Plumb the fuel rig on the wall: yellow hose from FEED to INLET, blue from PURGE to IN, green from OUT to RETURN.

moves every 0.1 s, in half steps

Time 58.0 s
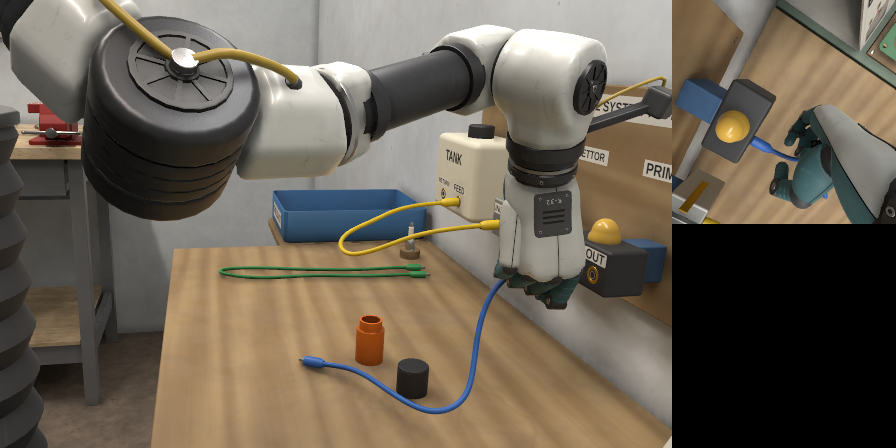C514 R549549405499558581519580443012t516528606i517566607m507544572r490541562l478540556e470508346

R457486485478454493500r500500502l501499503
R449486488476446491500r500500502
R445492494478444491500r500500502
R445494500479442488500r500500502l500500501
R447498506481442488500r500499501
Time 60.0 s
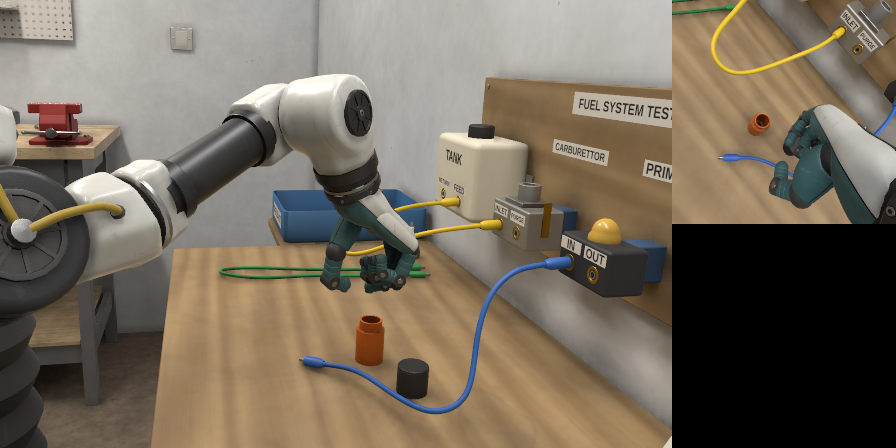C514 R504564416479598498582518554011t517529606i517566607m507543574r490540566l479539559e441530348

R463540528504448475500
R467546526504450473500
R474548522504456475500
R481548517503462478500
R489538510503474484500
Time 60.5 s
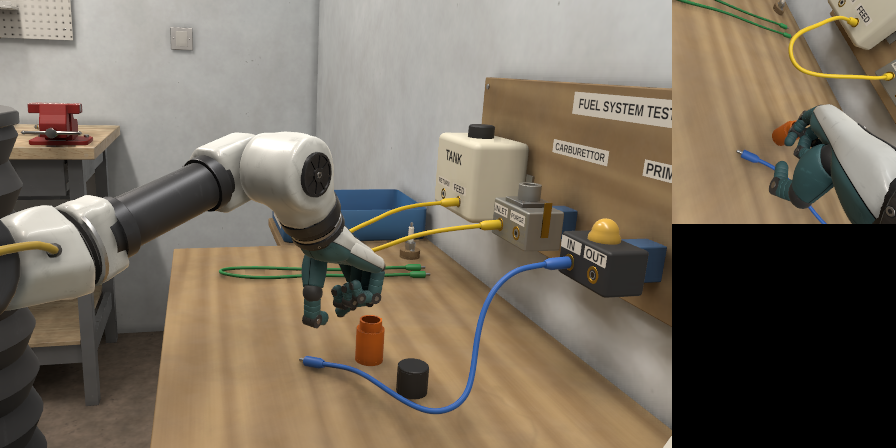C514 R498575422500600497559502581011t517529606i517566607m507543574r490540566l479539559e428535349

R495526504502484489500
R499512503502492493500
hold
hold
hold
R487518506499504504500
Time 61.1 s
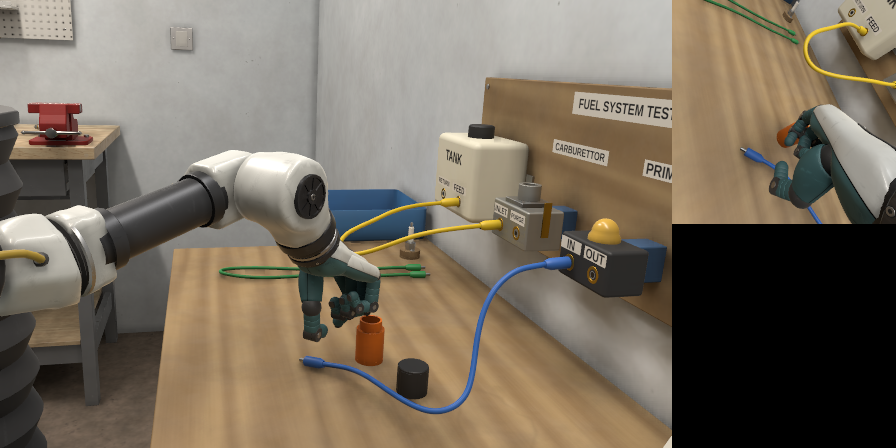C514 R498578422504600498554499584011t517529606i517566607m507543574r490540566l479539559e425535349

R478538510502506506500
R478552510502508506500
R489548506501506504500
R497538503501504504500
R501524502
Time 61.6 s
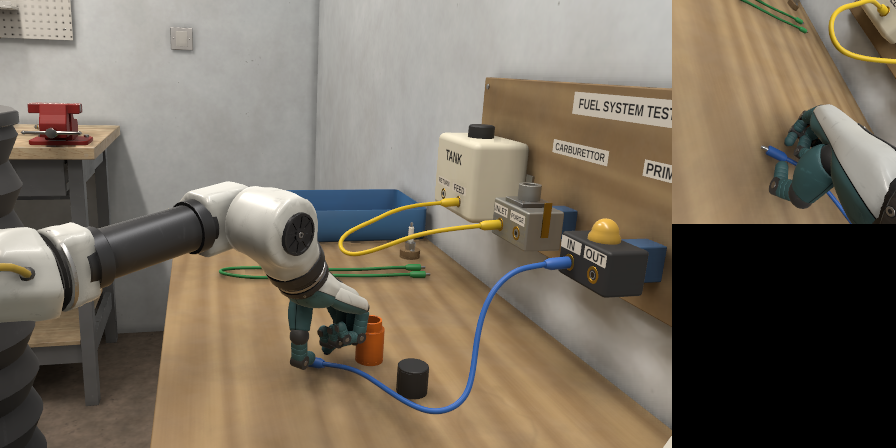C514 R495589423500600499558501581011t517529606i517566607m507543574r490540566l479539559e421537352

R500512500
R498502501
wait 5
R501498502
hold
R501498502
hold
hold
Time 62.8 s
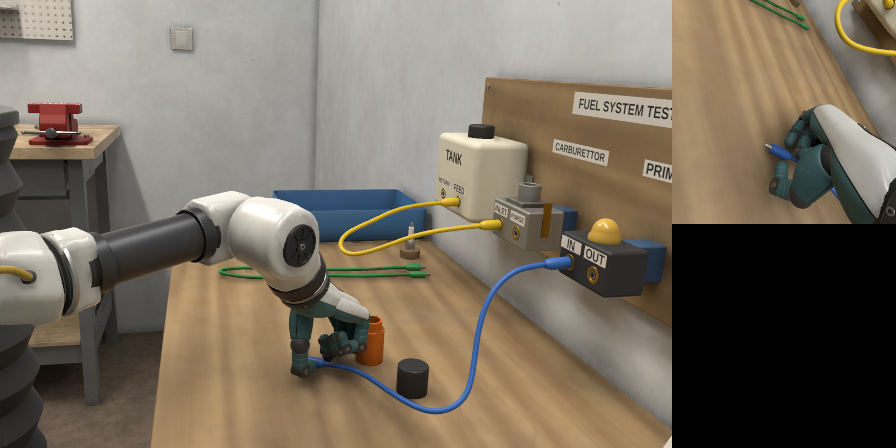C514 R495591423500600499558501581011t517529606i517566607m507543574r490540566l479539559e421537353

Rt501505500i501495500
hold
hold
Ri500495500
hold
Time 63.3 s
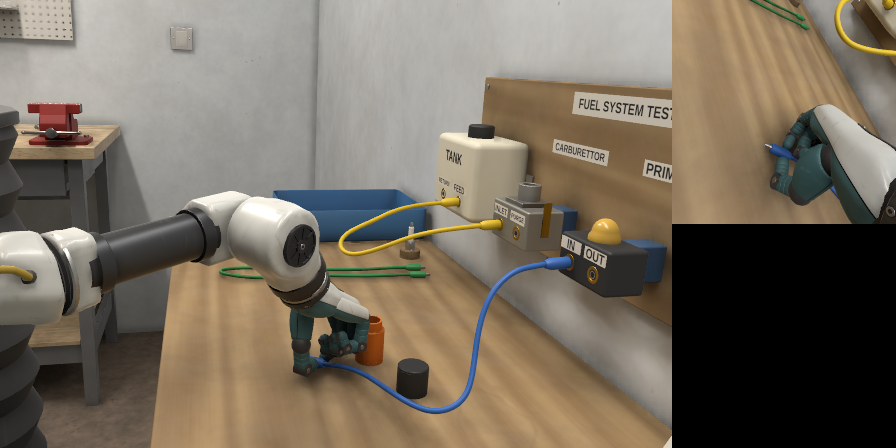C514 R495591423500600500558501581003t518534606i518560608m507543574r490540566l479539559e421537353

Rt500501500i501495500
Rt500498500i500499500
Rt500505497i501495497m500500499r500500498l500501499
Rt501512493i502490493m500500497r500500497l501500498
Rt502516491i503486491l501500497
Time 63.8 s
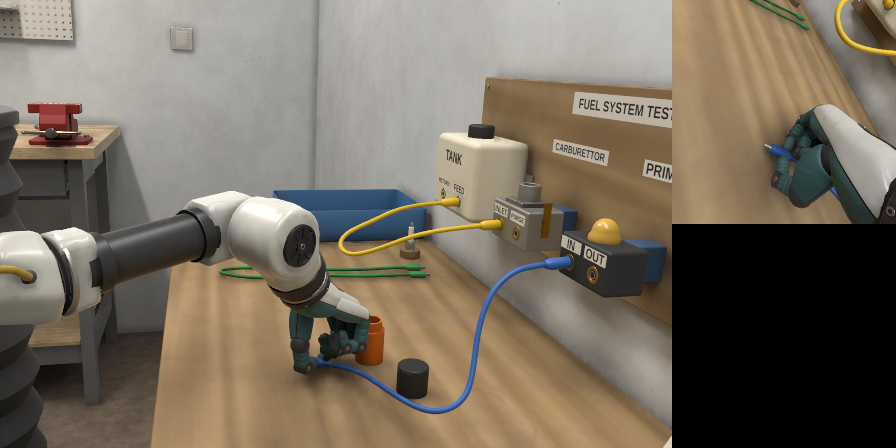C514 R495591423500600500558501581000t518535605i519557607m507543572r490540564l479539558e421537353

R499494503t502514493m500500497r500500497l501500497
R498490501498502501500t502515492i503485491m500500497r500500497
R494474500499506503500m500500497r500500497l500500498
R489454499498510505500t501515492m500500497r500500497l500500498
R489438498495522510500m500500497l500501498
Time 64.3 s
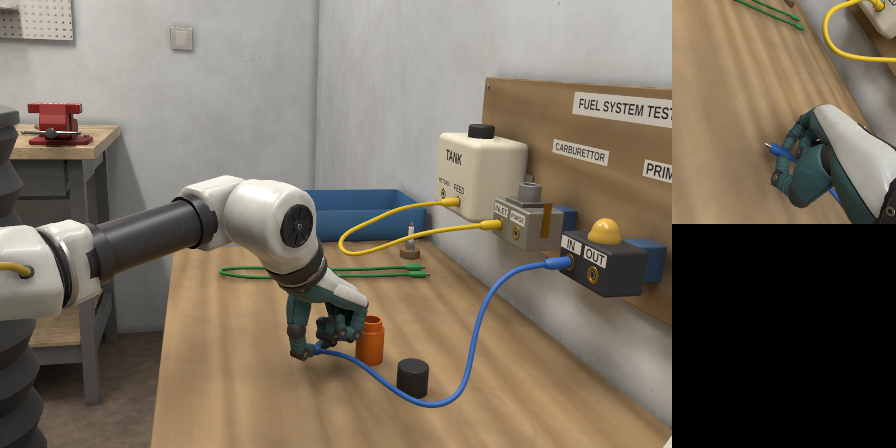C514 R494585423497600498562503578000t518536605i519557607m507543567r490540560l479539554e421537352

R495432498495536516500m500500497r500501497l500501498
R502436499495548523500
R511444501498552524500m500501497l500501498
R515450501498556524500r499501499
R520456502499556522500
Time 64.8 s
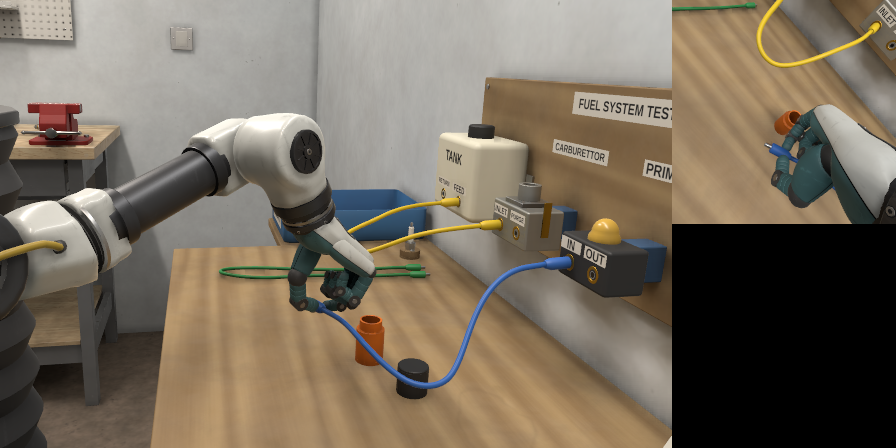C514 R495571423478598501587519547000t518536605i518557607m507544563r490541557l478541551e425537357

R523460505501556521500
R523464505501556521500m500501499r500501499l500501499
R525466504501556521500
R527468505502556518500
R528470507504556518500
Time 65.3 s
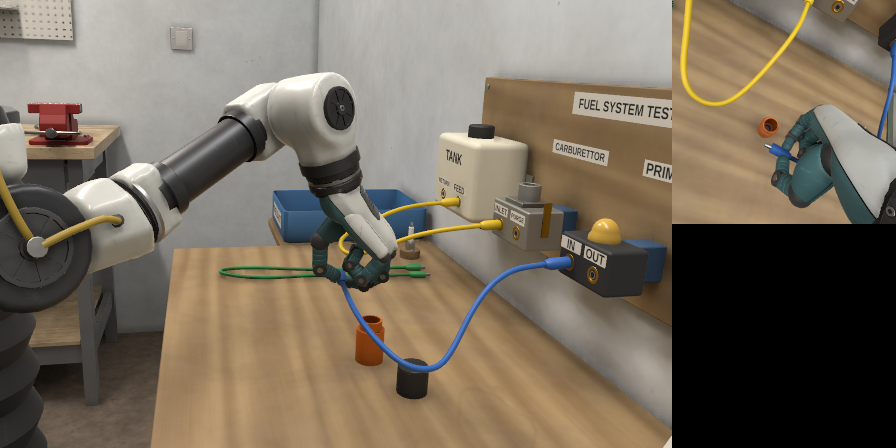C514 R500564424467593514594532508001t518536605i518557607m507545562r490542556l478542551e434535364

R528472507504558518500
R530472507506558517500
R532474508506556517500
R533476510507556514500
R535476509509556514500
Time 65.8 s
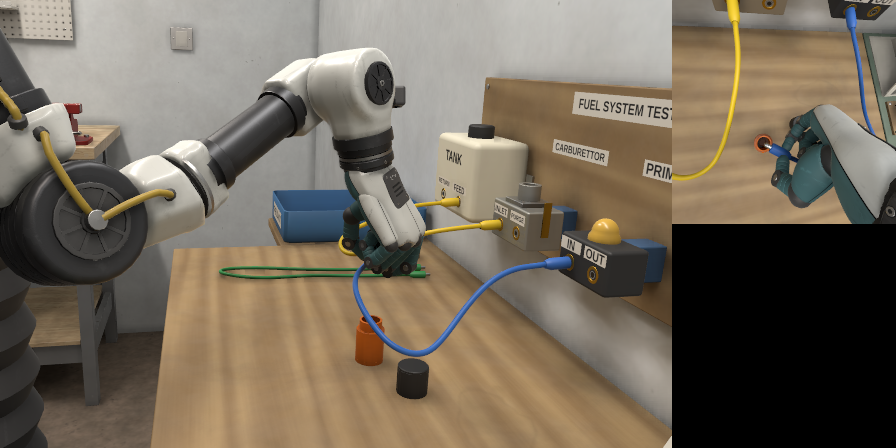C514 R509557427466586538580547463001t518536605i518557607m507545562r490542556l478542550e444532370

R535476509509558514500
R537478510511558513500
R537480510510558511500
R540480512512558511500
R542480511512558511500
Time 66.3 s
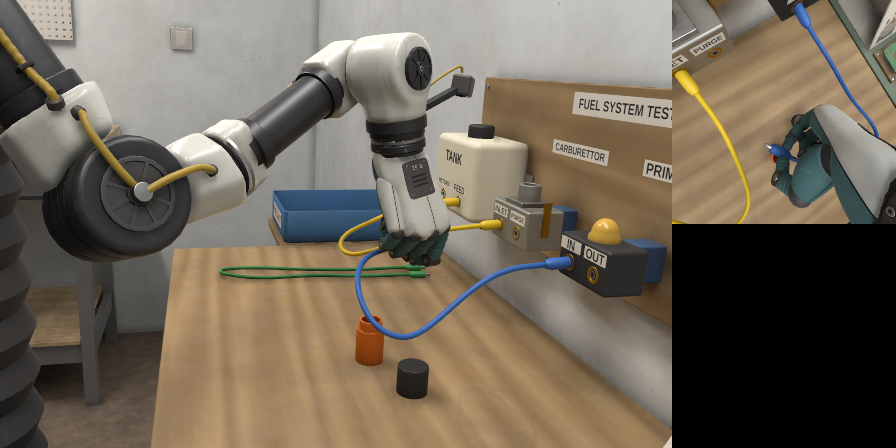C514 R519553430481579559548559436001t518536605i518557607m507545562r490542556l478542550e452527373

R544484510514558510500
R544486510514554510500
R542488511513550508500
R535490509511540507500
R523494505508528504500
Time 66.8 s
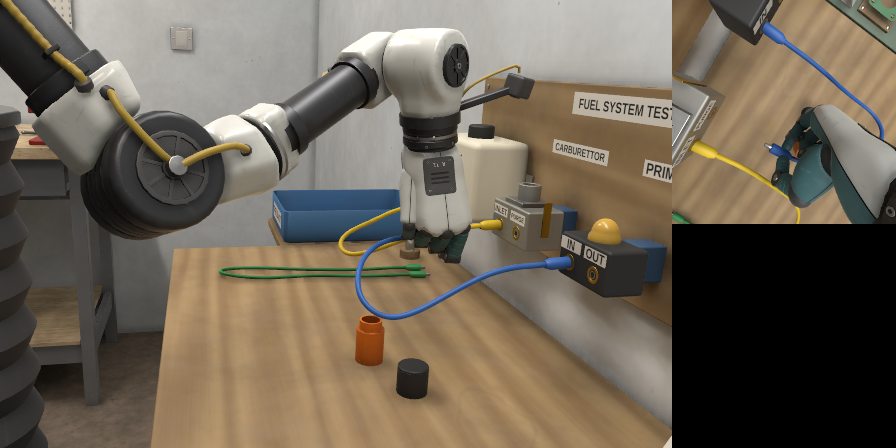C514 R531550433502571570515569429001t518536605i518557607m507545562r490542556l478542550e459523376

R511494502505516502500
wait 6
R496496499
hold
R496496499
hold
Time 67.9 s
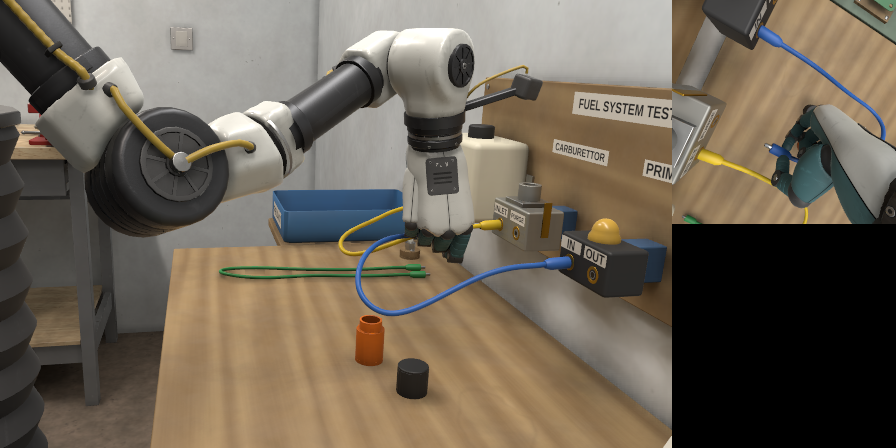C514 R532550433505570571512570430001t518536605i518557608m507545562r490542556l478542550e459522376

hold
hold
R527496505501498497500
R557498512
R566496513503496497500
R550498510501498497500
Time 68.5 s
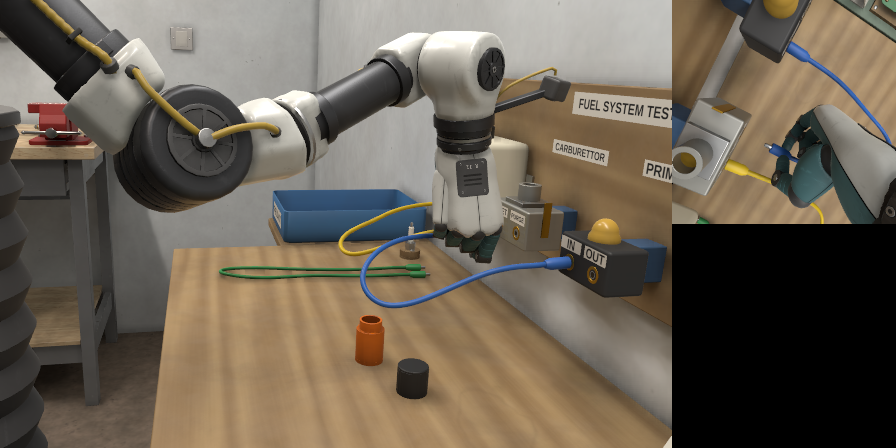C514 R541550435504569572514571431001t518536605i518557608m507545562r490542556l478542550e464518381

R534496507
R523494505
R516494505
R511496502
R510496503
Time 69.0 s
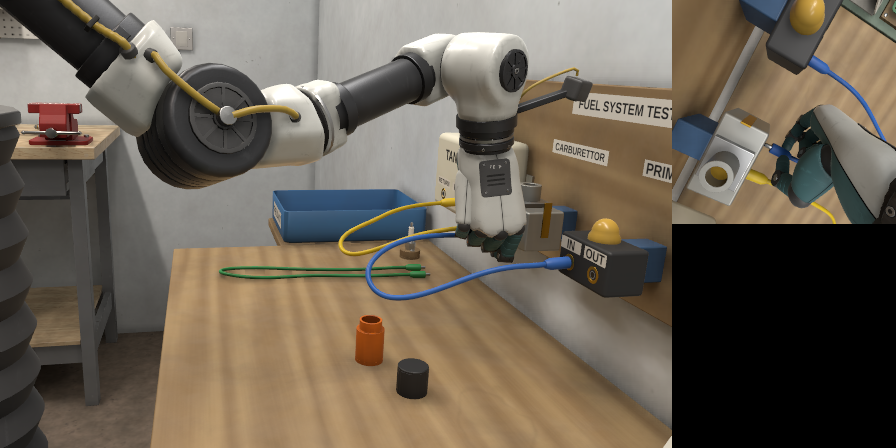C514 R547550436505569572514571431001t518536605i518557608m507545562r490542556l478542550e467513385

R507496502t502514493i504484490r500501500
R508494504
R506492504
R506492504
hold
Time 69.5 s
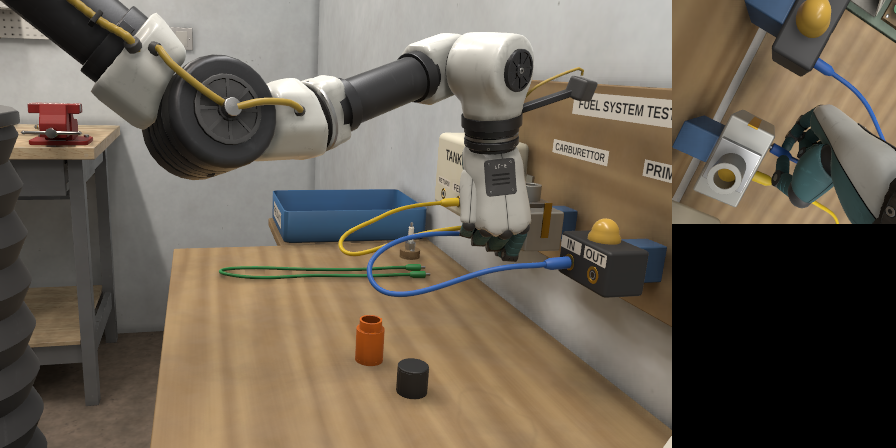C514 R548550437505569572514571431001t518536605i518557608m507545562r490543556l478542550e468511387

hold
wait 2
R506492504t502517491i504482487m500500501
R511490507t503522486i505478482
R516488509
R519486512t504523486i506476481
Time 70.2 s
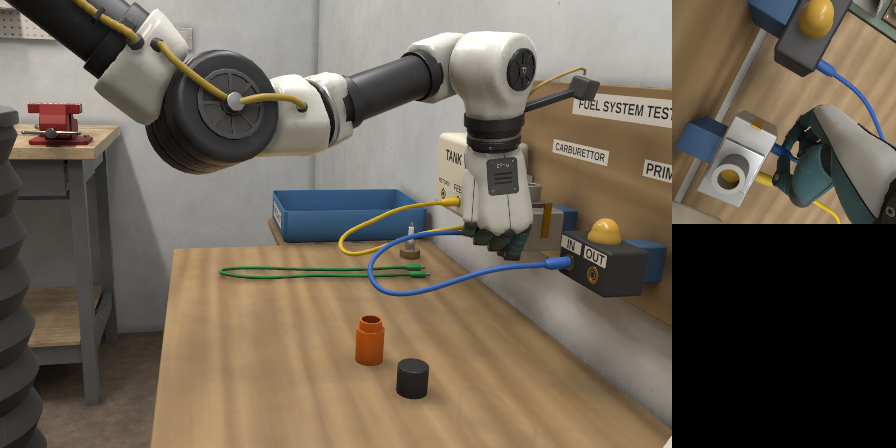C514 R549550437505570572513571431000t517536605i519557608m507545563r490543556l478542550e469510388

R524484513
R527484516t505523484i506476482
hold
hold
R515484514
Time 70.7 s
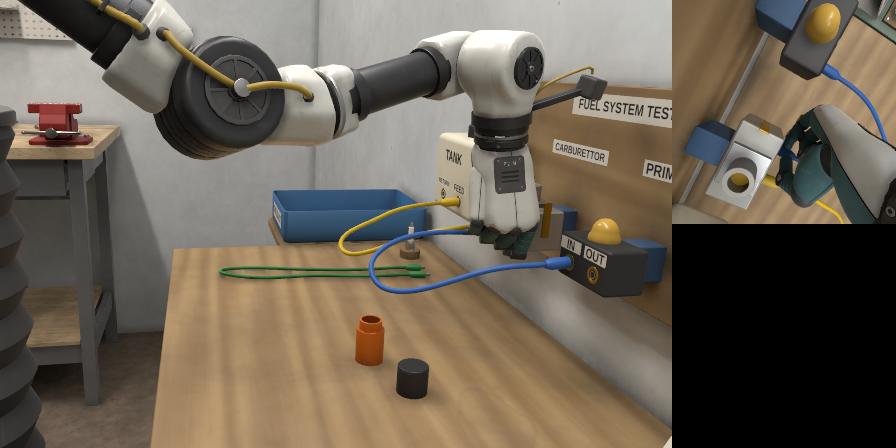C514 R551550438504570571513571430000t514538605i518558608m507545563r490543556l478542550e471508391

hold
hold
R501492504t504512493i503485492
R488500496t501500500i500499500
R481500494t500498500i500502500
R477500495t499496500i499504500
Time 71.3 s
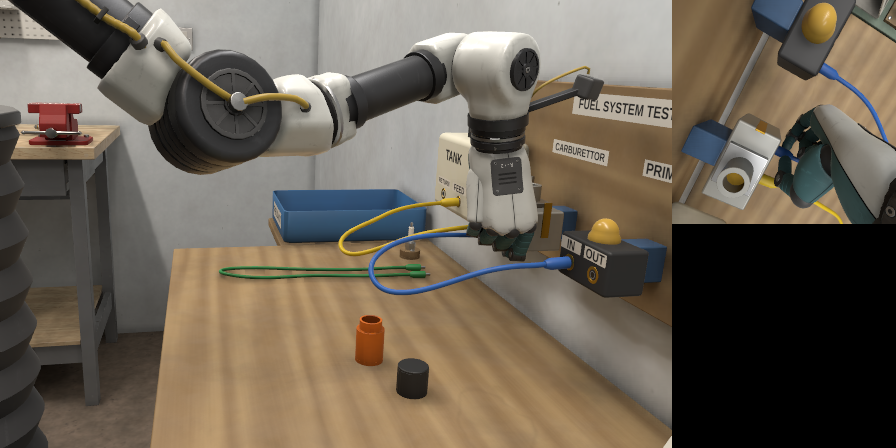C514 R550550437506569572514571431002t515536605i518560609m507545563r490543556l478542550e469511388

R472496493t499492501i499507499m500499503r500499502l500499501
R473490488t501491502i499506499m500498506r500500504l501498505
R478488484499500498500t502495500m500498507r500499504l500499504
R481488483497500497500t502499500i500501500m500499507r500498506l501498504
R475486477492502496500t502501500i500499500r500498505l500499504
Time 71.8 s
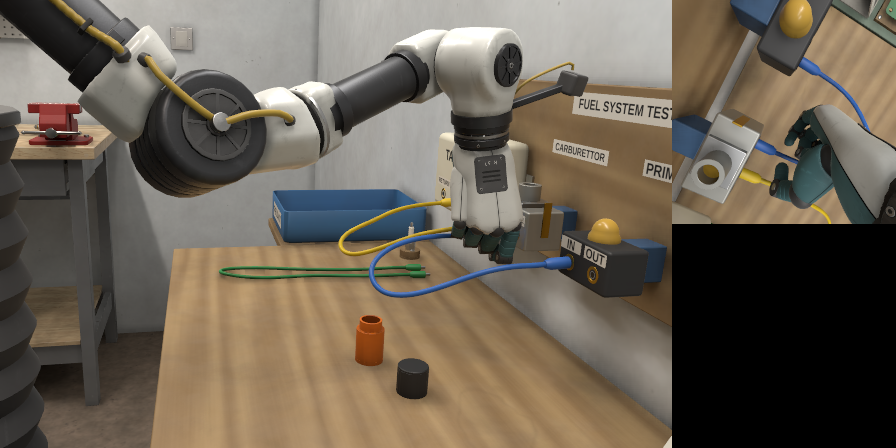C514 R545549434506570571515570430013t516527606i517567608m507543571r490541561l478540555e466515383

R466480467487506494500m499501503r500499504l501499504
R455474454483510489500l500500503
R451472443479514482500r500500502
R453476430475518477500m500500501
R463480424474520475500
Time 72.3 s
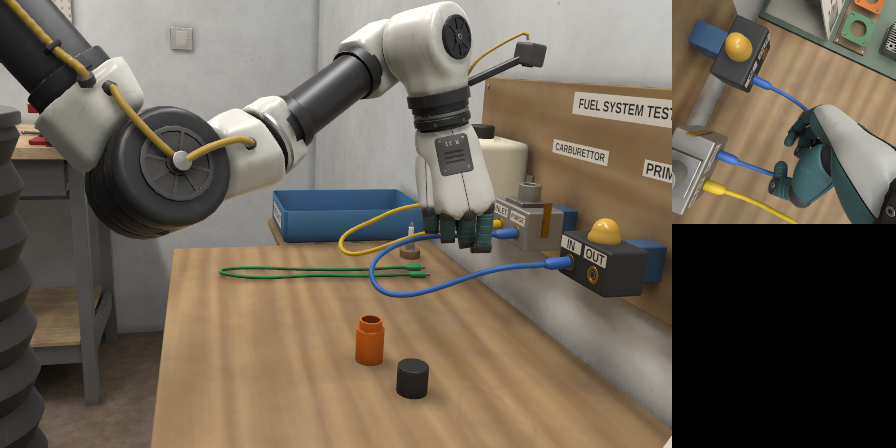C514 R536544422521578559515557419012t517528607i517566608m506544574r490540566l478539559e459523374

R480488422474520475500
R497494429478516478500
R505500446484510484500
R507500466490506489500
R503498484
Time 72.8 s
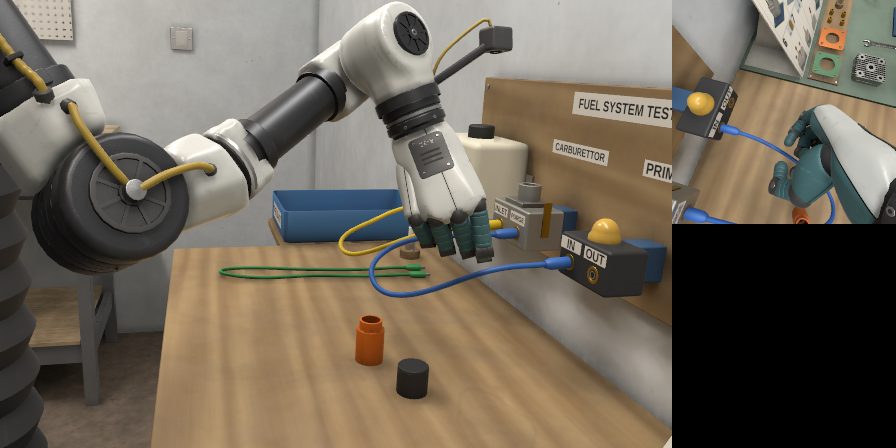C514 R535544406539581543513542410011t517528607i517566608m506543574r490540566l478539559e454526365

hold
hold
hold
B503502504
B510510514
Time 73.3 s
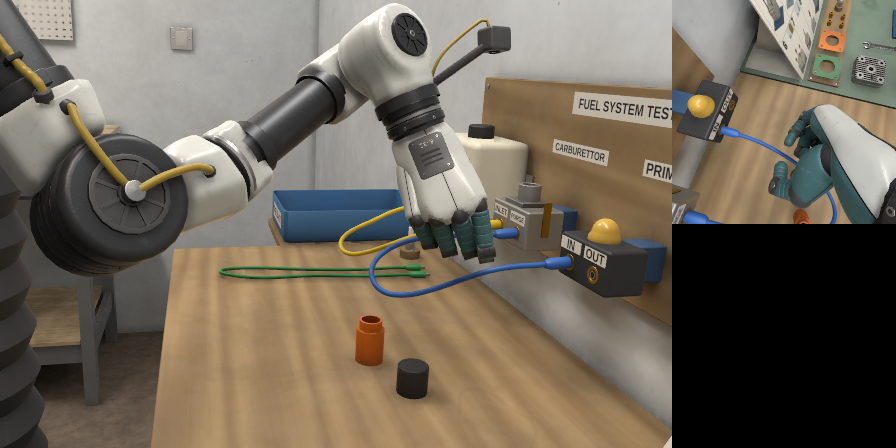C514 R536544407540581543514541410011t517528607i517566608m506543574r490540566l478539559e454526365

B520520528
B530530541
B537538551
B541543557
B540542557
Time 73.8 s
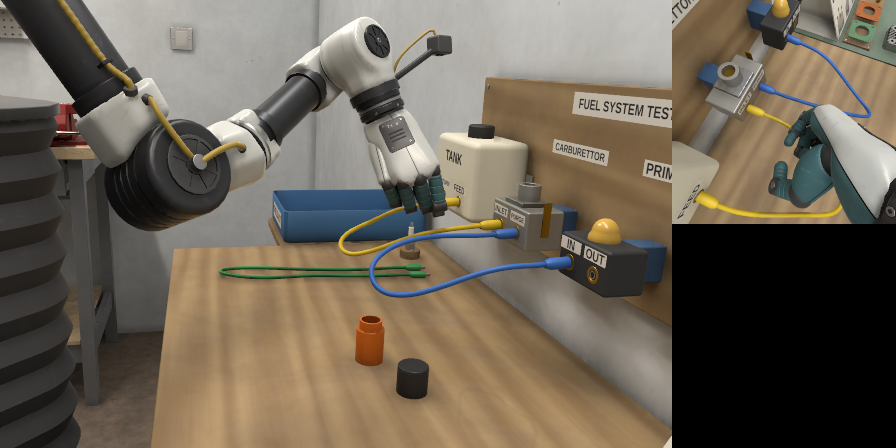C514 R530544454533581548527540413011t517528607i517566608m506543574r490540566l478539559e455527402

B537539553
B530532544
B522522532
B511511517
B506504508
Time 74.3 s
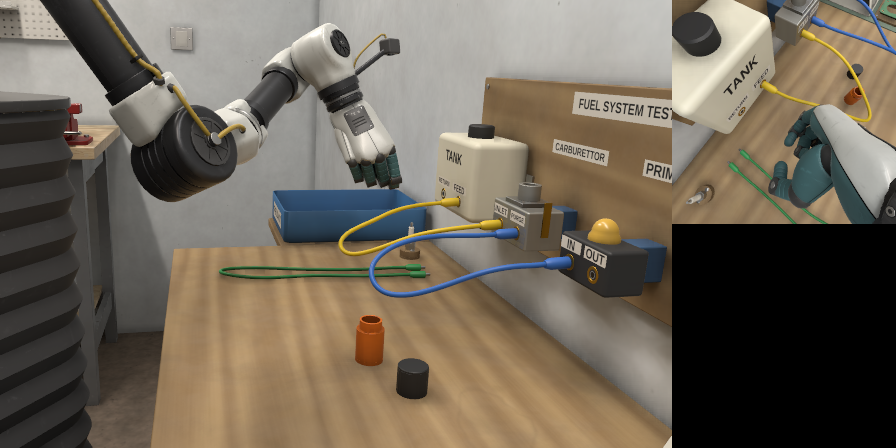C514 R518544497527581552539540417012t517528607i517566608m506543574r490540566l478539559e453526431

B509504511
B519509521
B529515533
B538519541
B543522547
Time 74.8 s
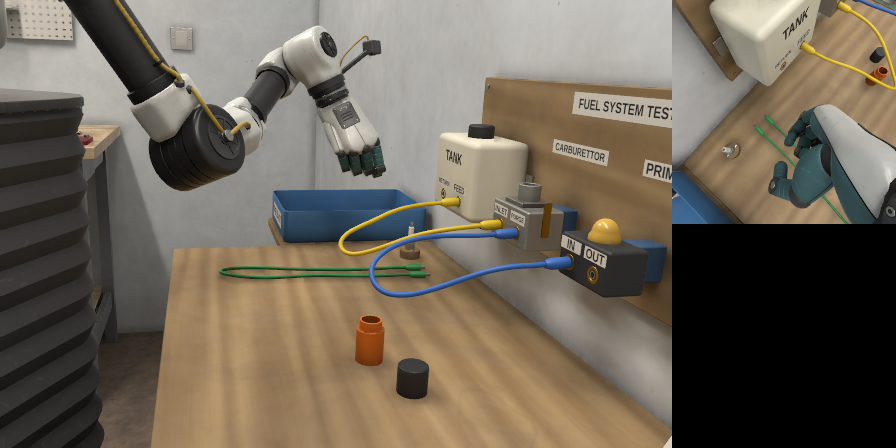C514 R513543521521581555547541421011t517528607i517566608m506543574r490540566l478539559e451527454

B544523549
B543523549
B539521545
B534518540
B527514532
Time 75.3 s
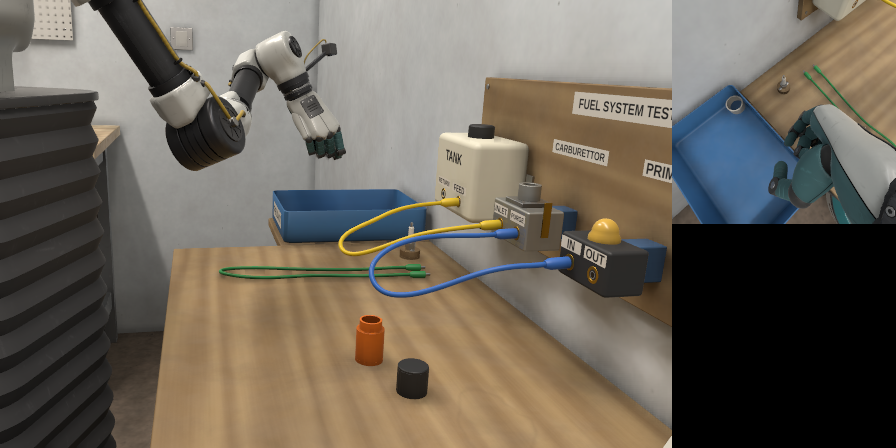C514 R494544570512581557559540430012t517528607i517566608m506543574r490540566l478539559e446526491

B518509521
B508504509
hold
hold
R504498488497502499500 B500500500
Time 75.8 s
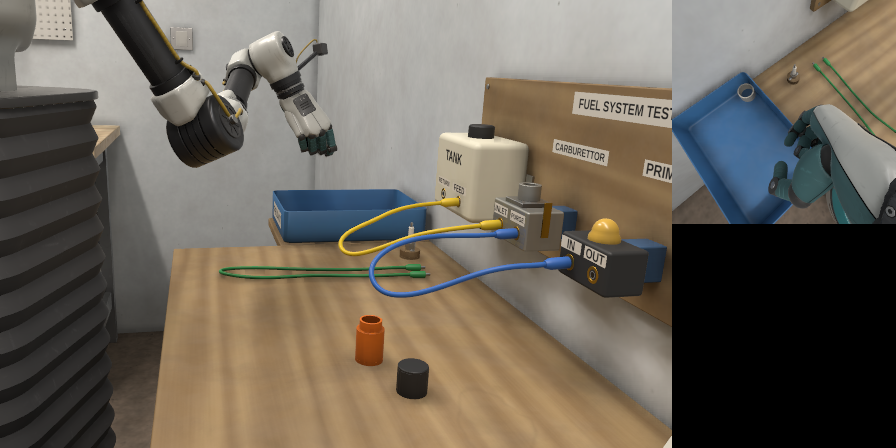C514 R489543579510581558562541433011t517528607i517566608m506543574r490540566l478539559e445526499

R511504482495504498500
R527510461490506495500
R545516434487510494500
R561522407482514491500
R570524391478516491500
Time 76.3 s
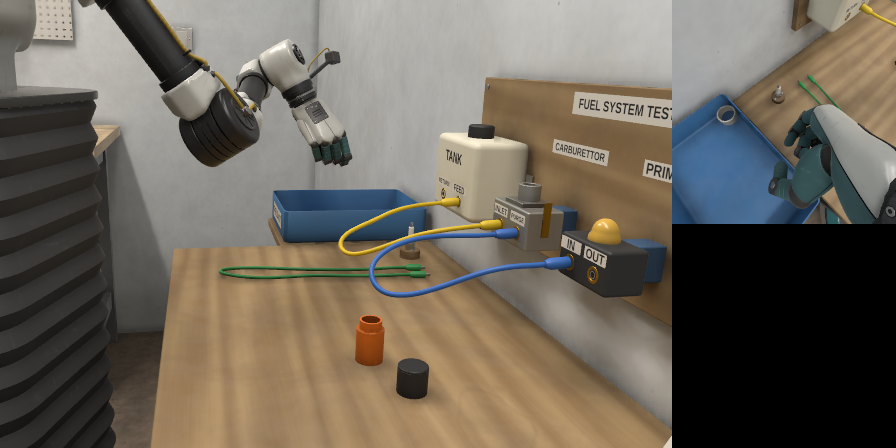C514 R500548565518586548558530424011t517528607i517566608m506543574r490540566l478539559e452524490

R571526387476518491500
R570528389477520493500
R566534391475522494500
R567536392475524496500
R565540393478526497500
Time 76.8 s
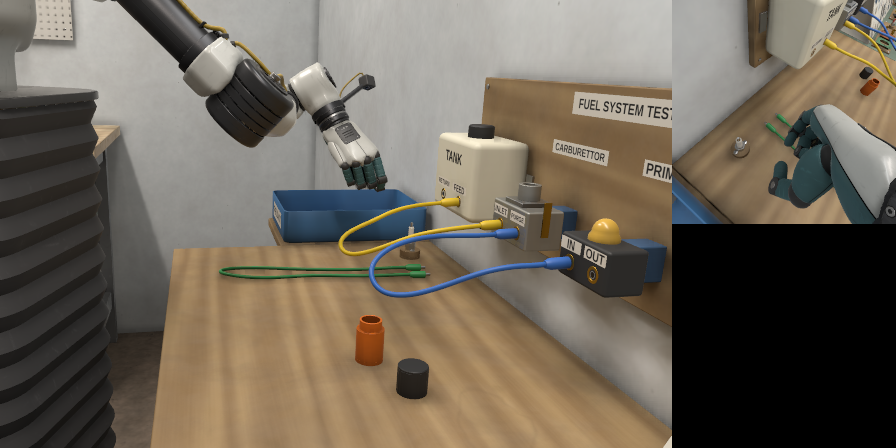C514 R516556539528592527546512412011t517528607i517566608m506543574r490540566l478539559e466513472

R565546395481530500500
R560556397484532503500
R554562405489532506500
R542566424494530508500
R527568444497526510500
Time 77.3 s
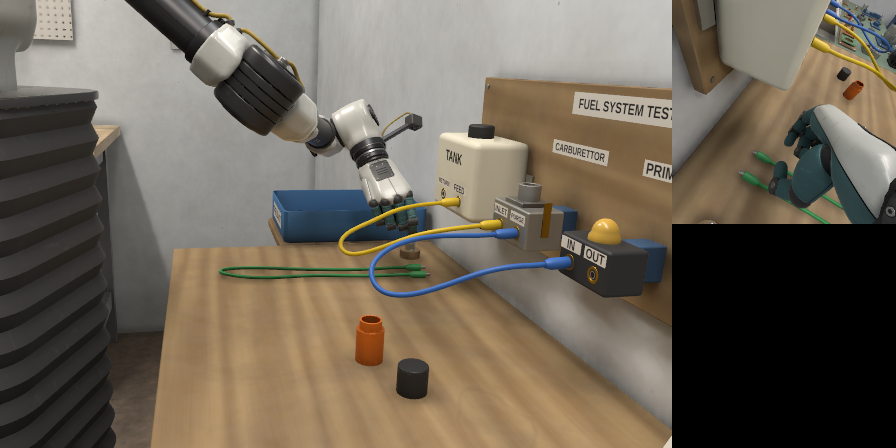C514 R532573514529595508519503402012t517528607i517566608m506543574r490540566l478539559e469508468

R511554471500518506500
R502536489501510504500
R499514498
R497502499500502500500
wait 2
R498496501
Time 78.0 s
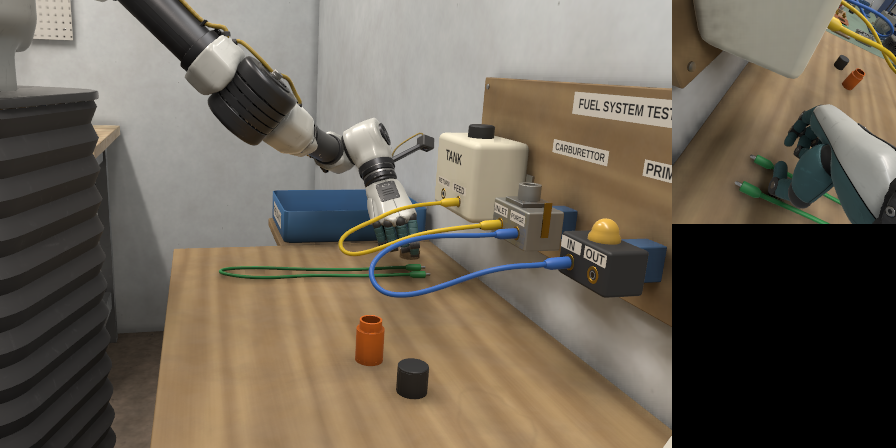C514 R533579511527596507512504401012t517528607i517566608m506543574r490540566l478539559e467512472

R504508501501502497500
R513530500500504494500
R515548501500504494500
R507550502501502496500
R501538497501502497500
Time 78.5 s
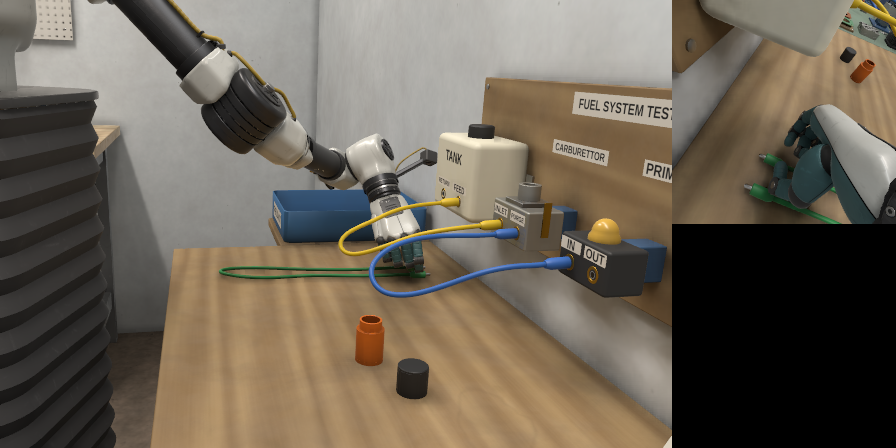C514 R536588511530595507510504401012t517528607i517566608m506543574r490540566l478539559e462517480

R499522490499506498500
R499510485499506498500
R499508490500506500500
R497506492
hold
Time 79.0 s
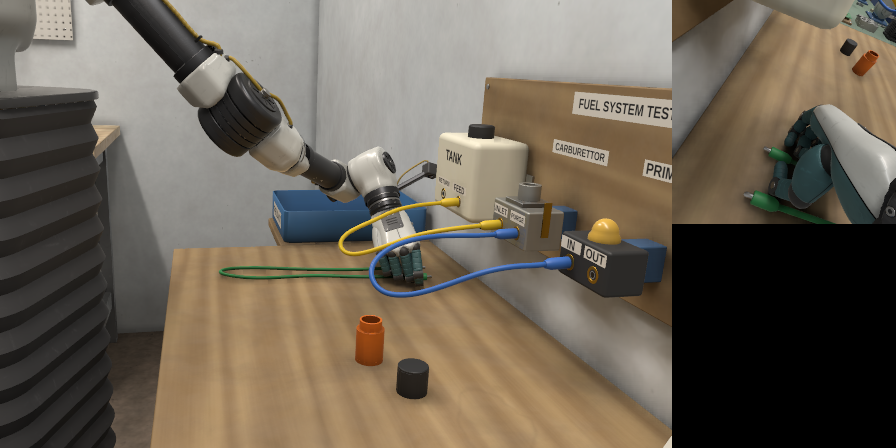C514 R536592509531595505506503400011t517528607i517566607m506543574r490540566l478539559e461518483

hold
hold
Rt500505500i500496501
R496496501
Ri500496501
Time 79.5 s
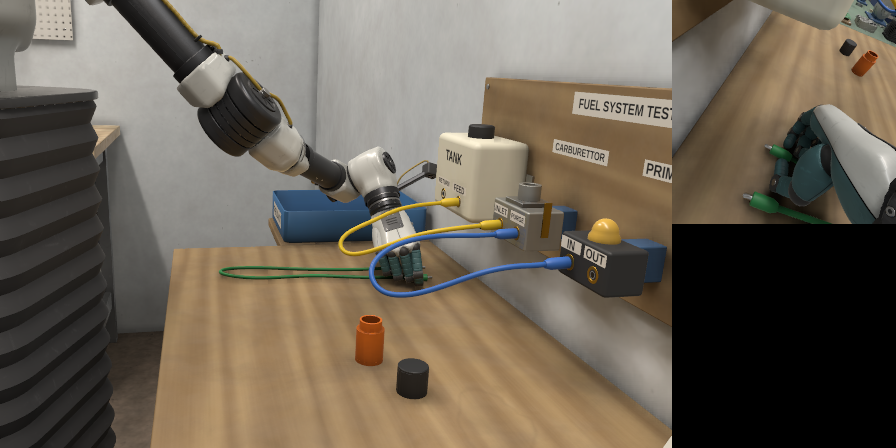C514 R536592508531595505506503400006t517532607i518562608m506543574r490540566l478539559e461518483

Rt500502500i501495500
Rt500502500i501495500
Rt500498500i501495500
Rt500500499i500498499
Rt501508495i501493495m500500498r500500497l501500498
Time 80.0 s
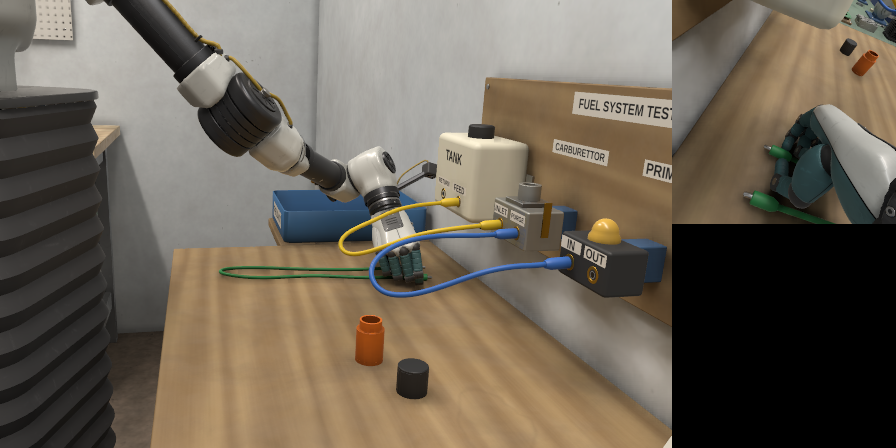C514 R536592509531595505506504400003t517532607i519558608m506543574r490540566l478539559e461518483

Rt502515492i502488492m500500497
Rt502516492i503487492m500500497r500500497l501501497
R497492499t502511495i502489495m500500497r500500497
R496486499499498498500t501506498i501494498m500500497r500500497l501500498
R491474505498492494500m500500497r500500497l500500498
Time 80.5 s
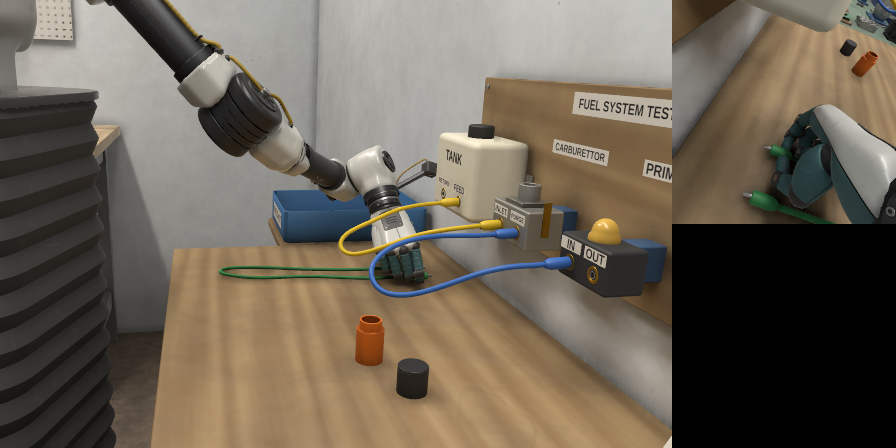C514 R536591509531595505507503400000t518535606i520557607m506544570r490540562l479540556e461518482

R480462511497484491500m500500497r500500497l500500498
R463454521496474489500m500500497l500500498
R445450530495468487500m500500497r500501497l500501498
R429448539497464486500t501508496i502492495m500500497l500501498
R418448543500464487500t501510495i502490494
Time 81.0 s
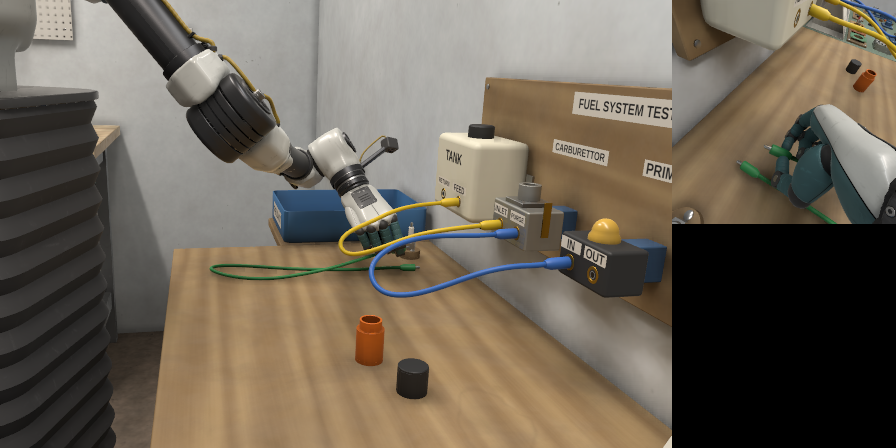C514 R524580515539591511531499405001t518535606i519557607m506544564r491541557l479541552e460518468

R409444544504462488500t501511494i502489493m500501498r499501499l500501499
R404442541507464489500t502513493i502487492l500501499
R400436536508464491500t502514492i502486491r499501499
R400430534508468493500t502515492r500501499
R402422527510470492500
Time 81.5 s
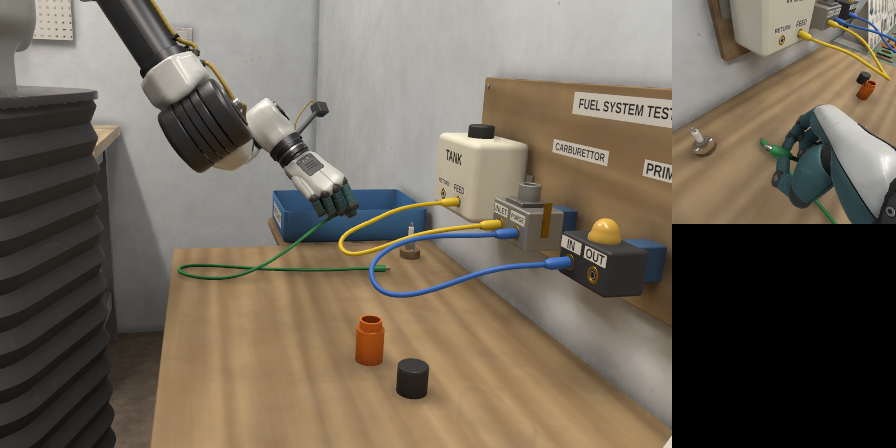C514 R501565525540587528557500418000t517535605i519557607m506545563r490542556l478542551e454520455

R406416522511474494500
R416418514511478496500
R429424510509482497500
R451444504508488497500
R469462502506494498500
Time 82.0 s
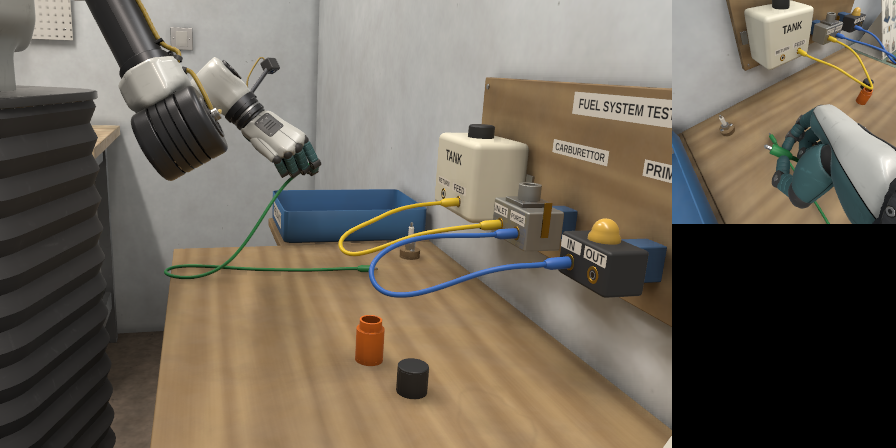C514 R484547527538583541569504428000t517535605i519557607m506545563r490542556l478542551e447522449

R484482503
Rt502511495i502489494m500501499r500501499
Rt501506498i501493497
Rt501505498i501494497
hold
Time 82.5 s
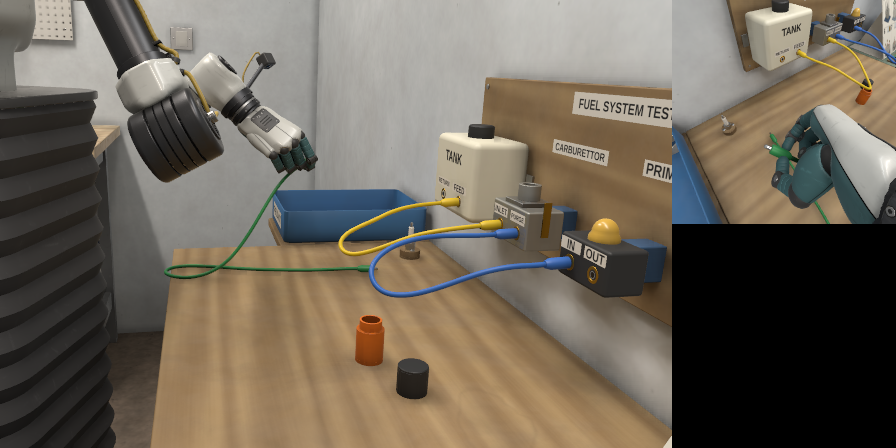C514 R483546527538582542569505428002t517534606i518557608m506546562r490543555l478542551e446522448

hold
hold
R496498506
R496498508
hold
R498498505
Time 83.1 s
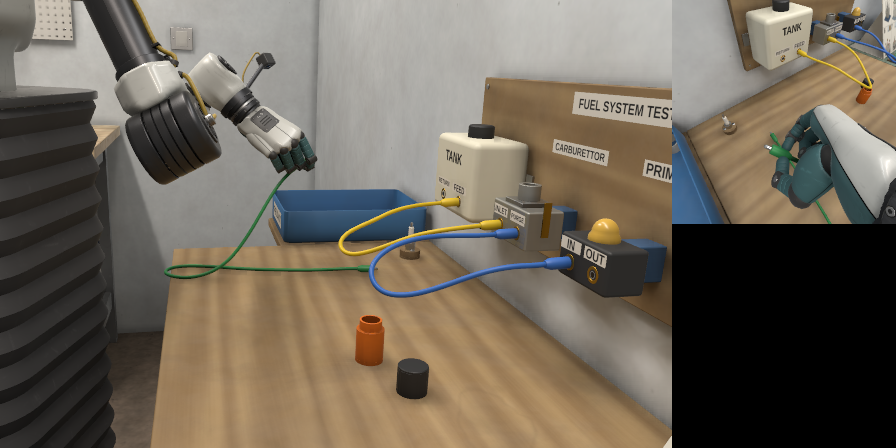C514 R483546528538582542569505428002t517534606i519557608m506546562r490543555l478542551e445523449

hold
hold
hold
B497499497
B492496491
